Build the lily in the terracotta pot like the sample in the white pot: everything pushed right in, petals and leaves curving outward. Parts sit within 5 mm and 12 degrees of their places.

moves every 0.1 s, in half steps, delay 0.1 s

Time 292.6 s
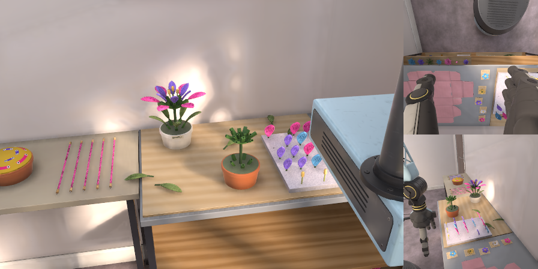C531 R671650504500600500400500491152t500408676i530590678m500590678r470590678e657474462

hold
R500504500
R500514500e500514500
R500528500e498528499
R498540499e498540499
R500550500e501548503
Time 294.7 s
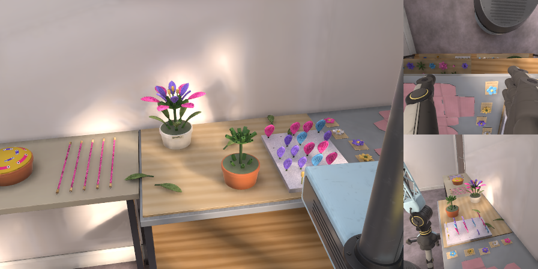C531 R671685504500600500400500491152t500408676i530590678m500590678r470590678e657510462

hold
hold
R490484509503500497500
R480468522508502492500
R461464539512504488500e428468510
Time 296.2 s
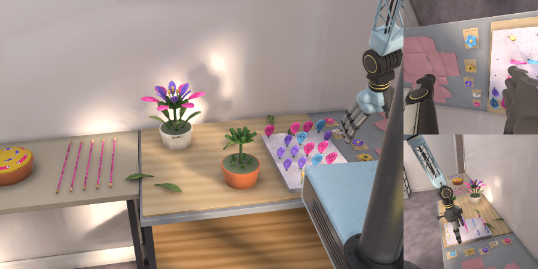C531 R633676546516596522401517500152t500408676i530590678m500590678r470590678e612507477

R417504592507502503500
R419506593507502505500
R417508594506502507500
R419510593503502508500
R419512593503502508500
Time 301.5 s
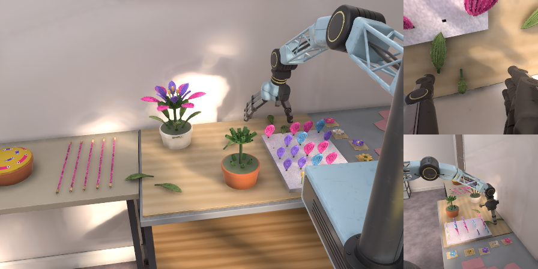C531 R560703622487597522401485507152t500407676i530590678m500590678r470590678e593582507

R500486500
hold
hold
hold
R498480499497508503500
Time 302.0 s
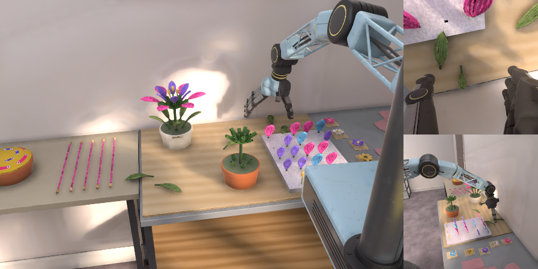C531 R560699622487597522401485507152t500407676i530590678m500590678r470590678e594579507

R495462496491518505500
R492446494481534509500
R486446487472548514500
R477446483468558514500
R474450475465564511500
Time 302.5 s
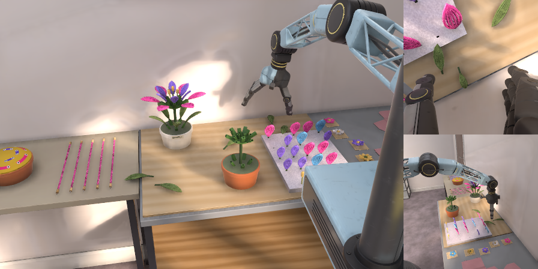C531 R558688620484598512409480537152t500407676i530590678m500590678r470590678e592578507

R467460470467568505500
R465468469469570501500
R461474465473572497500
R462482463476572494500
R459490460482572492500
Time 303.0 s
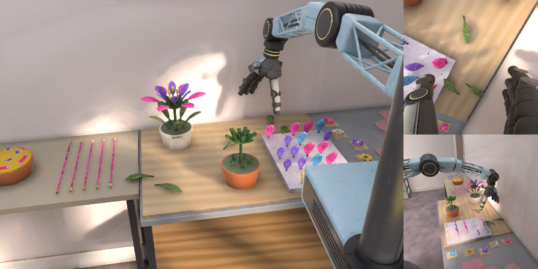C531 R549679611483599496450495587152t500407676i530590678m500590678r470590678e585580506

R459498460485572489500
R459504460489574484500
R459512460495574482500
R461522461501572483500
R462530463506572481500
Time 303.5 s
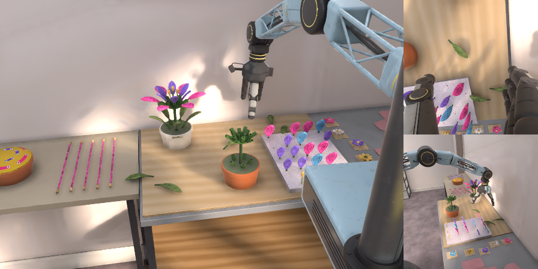C531 R538680601492600496515506599152t500407676i530590678m500590678r470590678e574568502

R464542467511572481500
R467552470515568480500
R477560477515554485500
R485560485514536489500
R492550492509518495500
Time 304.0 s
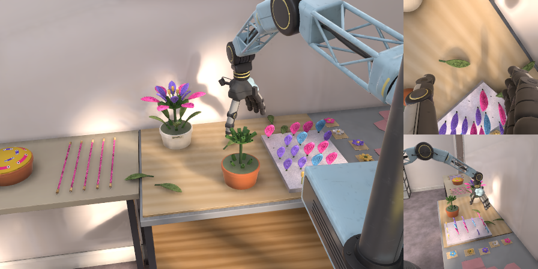C531 R530693594507600507567491574152t500407676i530590678m500590678r470590678e554564495

R495536496
R501518498
hold
hold
hold
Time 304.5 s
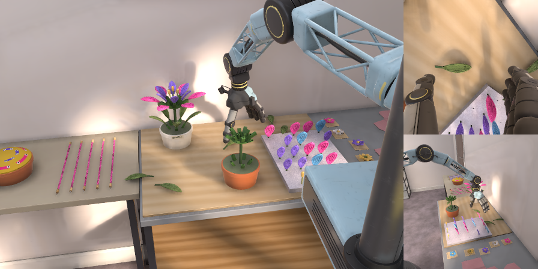C531 R530699593508599509570488570152t500407676i530590678m500590678r470590678e550568494

hold
hold
R500500500
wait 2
R500506500
R500514500
R500522500
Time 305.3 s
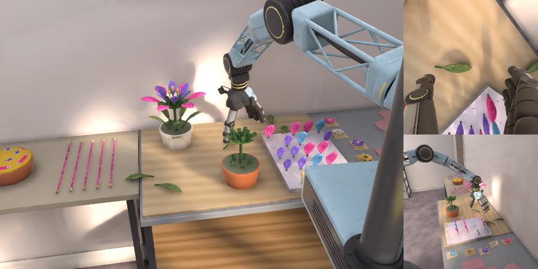C531 R529700593508599509570488571152t500407676i530590678m500590678r470590678e550568494

R500526500
R500528500
R500528500
R500520500
R500512500
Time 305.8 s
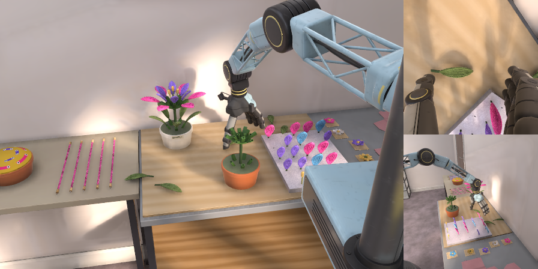C531 R529707593508599509570488571152t500407676i530590678m500590678r470590678e550574495

R497506501
R496502505500502500500
R492500508500506500500
R492498508500510500500
R490500509500516500500
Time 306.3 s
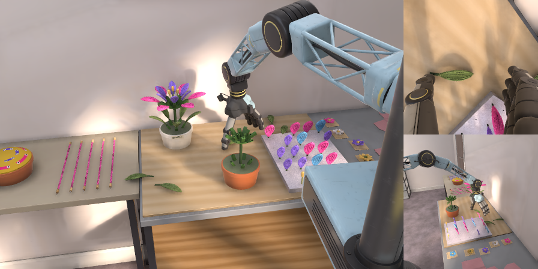C531 R528708594509599509571488569152t500407676i530590678m500590678r470590678e550577495

R488500512500520500500
R489502515500522500500
R490500517500524500500
R492500518500526500500
R494500519502526501500
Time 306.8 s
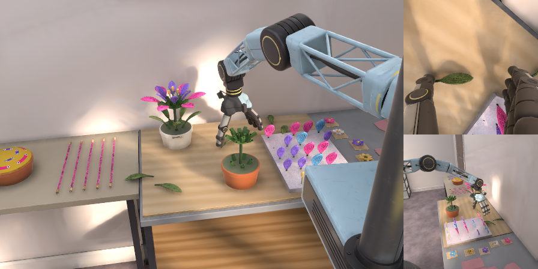C531 R525708598510599506584488553152t500407676i530590678m500590678r470590678e549586495

R496500518502524501500
R498500519500520500500
R501500518500516500500
R503502512500514500500
R501500507
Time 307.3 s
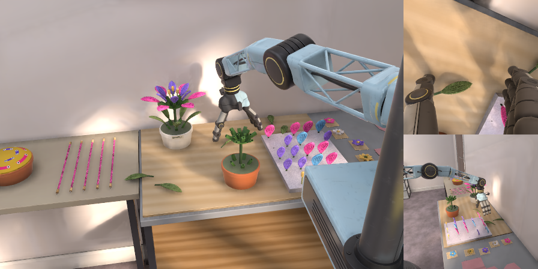C531 R525708602511599505592488536152t500407676i530590678m500590678r470590678e552599496

hold
R500500496500500500500
R501496492
R501490494
R501484498
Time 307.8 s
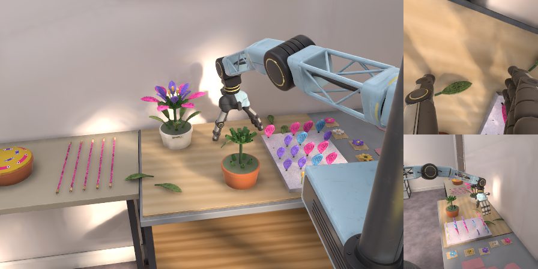C531 R525708602511599504593488534152t500407676i530590678m500590678r470590678e552600496

R500474500
R500466500
R500464500
R500472500
R500484500
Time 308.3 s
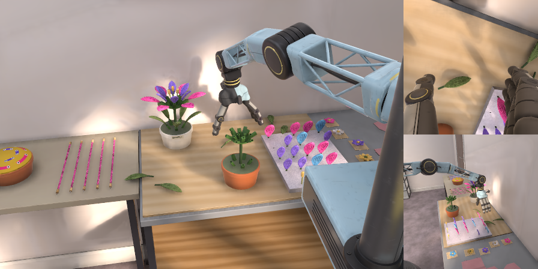C531 R525701602511599505593488534152t500407676i530590678m500590678r470590678e551592496

hold
hold
hold
R508490492504490502500
R514478484505478502500
R517476472507470503500
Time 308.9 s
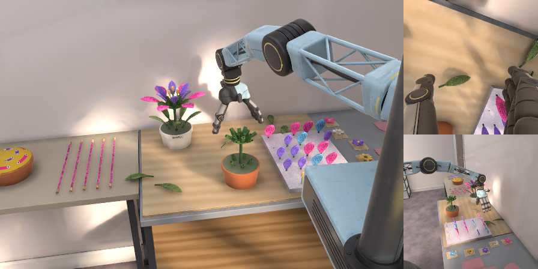C531 R525700602511599505593488535152t500407676i530590678m500590678r470590678e550587496

R521490463510466502500
R523502464510468502500
R517508472505478502500
R511516485502488501500
R503514497500494500500
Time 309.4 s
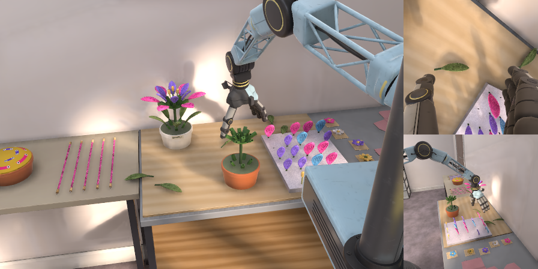C531 R530697594506599515580487558152t500407676i530590678m500590678r470590678e550563492

hold
R500498500
hold
hold
hold
hold
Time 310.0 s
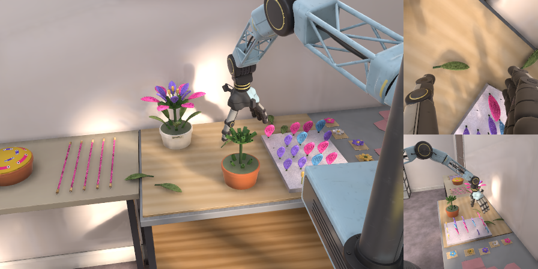C531 R530699594505599515579487560152t500407676i530590678m500590678r470590678e550563493

hold
R500508500
R500514500
R502524501
R501526503
R500528500
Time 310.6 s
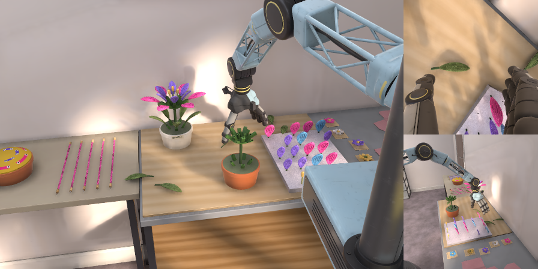C531 R531703594505599515579487560152t500407676i530590678m500590678r470590678e550565493

R500526500
R500520500
R500512500
R500506500
hold
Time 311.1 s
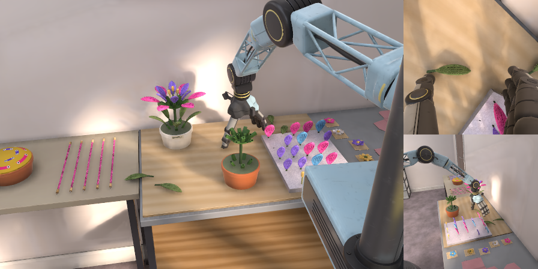C531 R530708594505599515579487560152t500407676i530590678m500590678r470590678e550570494

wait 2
R499500502
R496502505500502500500
R494502508500506500500
R491500509500508500500
R491498509500512500500
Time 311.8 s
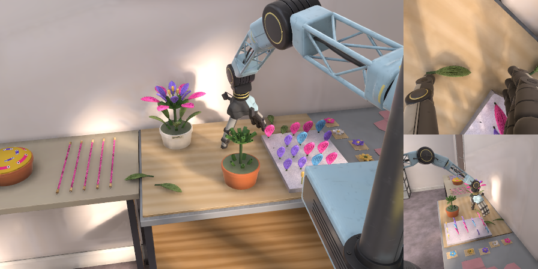C531 R530708595505599515580487559152t500407676i530590678m500590678r470590678e550572494

R491498511502516501500
R490500513503518499500
R491502516501520498500
R492500518500520500500
R496500520500520500500
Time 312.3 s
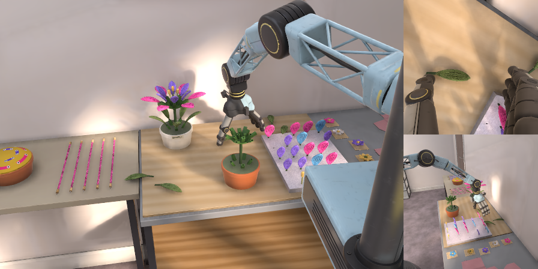C531 R527708598508599515587486547152t500407676i530590678m500590678r470590678e547578494

R498500519500520500500
R499500517500518500500
R500500515500514500500
R501500512500510500500
hold
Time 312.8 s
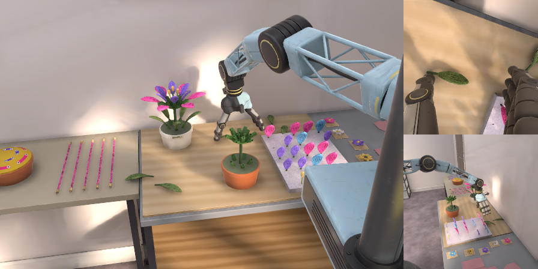C531 R526708603510599513594486532152t500407676i530590678m500590678r470590678e548587495

R501500503502502501500
R500500496
R499496493
R500490496
R501484498
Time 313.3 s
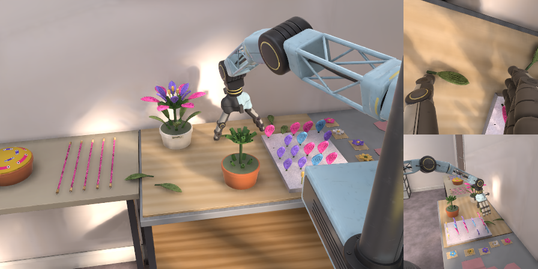C531 R526708603510599513595487530152t500407676i530590678m500590678r470590678e548587495

R501474498
R501468498
R500466500
R500472500
R500484500
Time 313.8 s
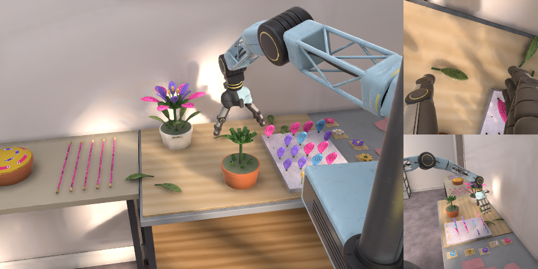C531 R526701602510599513595487530152t500407676i530590678m500590678r470590678e547581494

hold
hold
hold
Ri500502499r500502499
Ri500511495r500511495
Ri500517491r500517491
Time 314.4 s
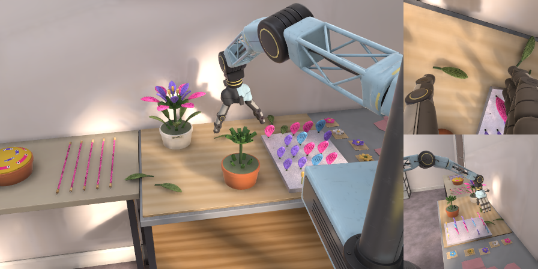C531 R526699602510599513595487530152t500407676i530590678m500590678r470590678e547579494

Ri500523487r500523487
Ri500521487r500521487
Ri500519487r500519487
Ri500512491r500512491
hold
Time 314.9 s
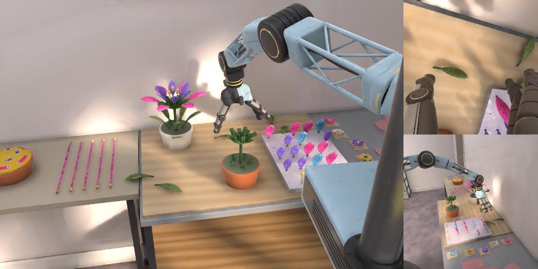C531 R526700602510599513595487530152t500407676i530618662m500590678r470618662e547579494

hold
R499480497500494500500t500504500m500497500
R497458492503484499500t500507500m500493500
R491432485507464499500t500510500m500490500e485406480
R486424476509448500500t500510500m500490500e491384472
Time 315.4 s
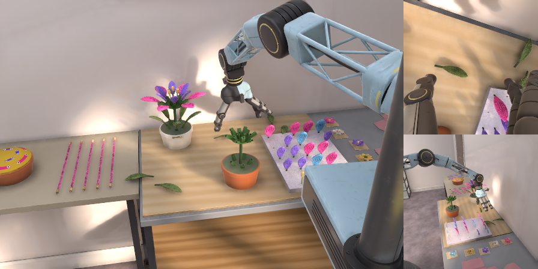C531 R526696602509599514593486534152t500411676i530623658m500587679r470623658e547574493

R483416470510438498500t500510499m500490499
R481418463509436495500t500508499m500490499
R475418458510434493500t500507500m500489500
R473420453510432493500t500506500m500489500
R472424450510432491500t500507500m500489500
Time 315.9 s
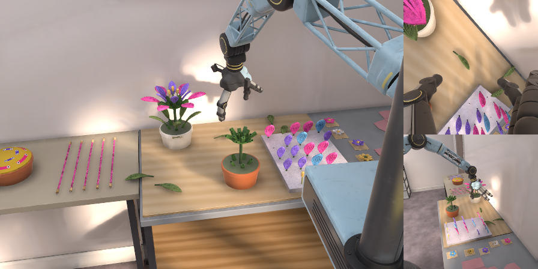C531 R521675594501596526562478576123t500424676i530623658m500570678r470623658e547543484

R471430448511432490500t500507500m500488500
R463440444512432488500t500508500m500488500
R462444442512430488500t500508499m500488500
R461452439511430485500t500509500m500488498
R462458437511430485500t500509500m500488493
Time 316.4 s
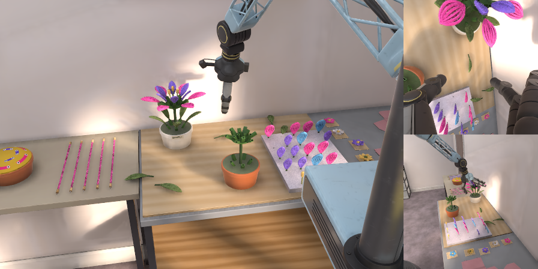C531 R513659582493593535509466594099t500433676i530623658m500555678r470623658e554520474

R459468436513432486500t500509500m500488488
R459474434514432484500t500510500m500489485
R459484434514430484500t500510500m500490489
R457492433512430483500t500509498m500491494
R457502435514430484500t500510493m500497498
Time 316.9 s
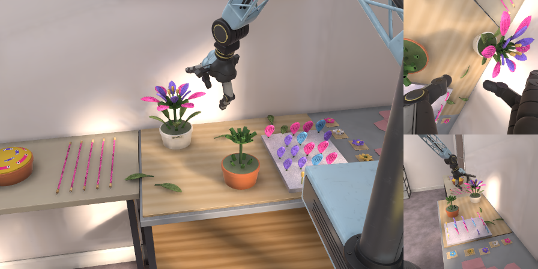C531 R502650565482591539448458574067t500445676i530623658m500536664r470623658e560508467

R457508433514430484500t500511488m500498499
R456518432514432484500t500511484m500498499
R457526435514432484500t500511487
R455538434515432487500t500509492
R458544437515432487500t500502502i500501499r500501499
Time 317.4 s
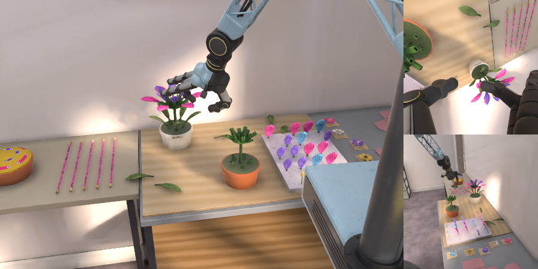C531 R490653545472589536408465515043t500463661i530623658m500529660r470623658e562505465

R460552438516432489500t500494506i500500499m500498500r500500499
R461560441516432489500t500495502i500501499m500499500r500501499
R462570444515434491500t500501497i500502498r500502498
R462576448514436493500t500504496
R466584454515436496500t500504497
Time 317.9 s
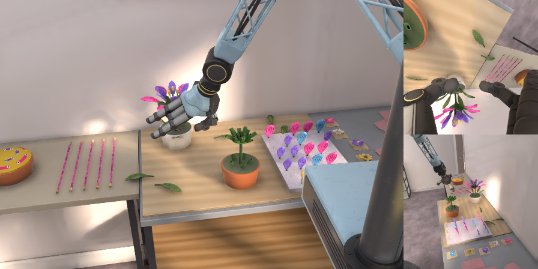C531 R478667530462588528415478453041t500463660i530621660m500528660r470621660e558512470

R467590457515436496500
R469594462514438498500
R470598469513442499500t500501500i500502498m500499500r500502498
R477592479511458500500t500502500i500503497m500501500r500503497
R480580485506476501500t500501500m500499500
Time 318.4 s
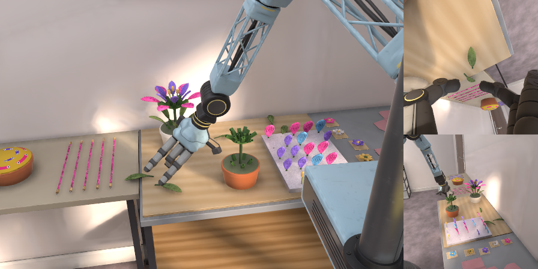C531 R469691519453587515454490412037t500467658i530621660m500528660r470621660e552531481

R482558492504490502500t500503500i500505496m500501500r500505496
R490540498t500502500
R497518503
Rr500501499
hold
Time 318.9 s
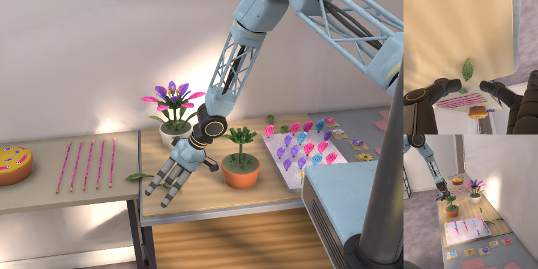C531 R466705517451586512464493407036t500469658i530624658m500528660r470624658e543542481

hold
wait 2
R500500500
hold
hold
R499506502
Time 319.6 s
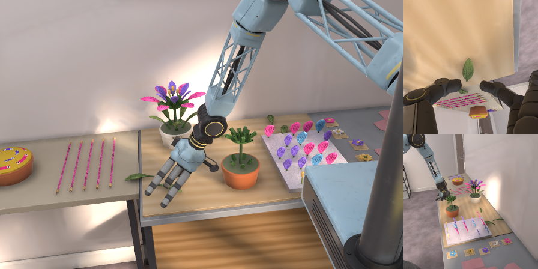C531 R465705517451586512464493407036t500469658i530625657m500528660r470625657e542542481

R497516503
R494526504
R491530505
R491532505
R491530505
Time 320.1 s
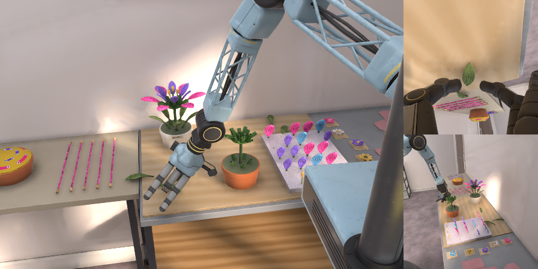C531 R464710518451586512464493407036t500469658i530625657m500528660r470625657e541547482

R494524504
R497514503
R499506502
hold
hold
